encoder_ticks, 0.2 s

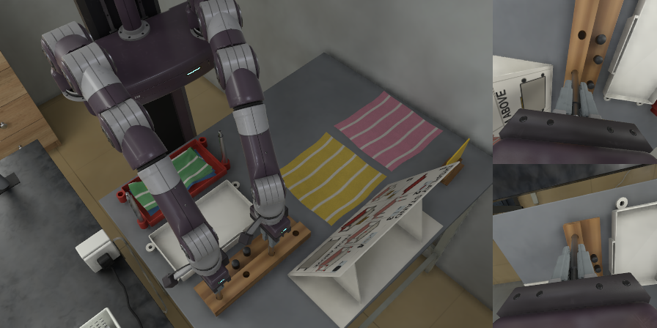R joints -3 76 16 38 0 50 -95, 605 -162 121, 0 1 -100, -99 -12 0, 15. L joints -18 83 -1 49 0 48 115, 582 18 120, 0 -1 -100, -99 -12 0, 15. Torso joints 851. Base. Camera 1022 -249 1122, -54 27 -80, 54 84 -8
2017,2913,2228,2477,2052,2617,972,15,1843,2998,2037,2605,2053,2598,3356,15,851,0,0,2048

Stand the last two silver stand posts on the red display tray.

2016,2912,2229,2479,2052,2617,973,0,1843,2999,2036,2604,2053,2600,3356,0,851,0,0,2048
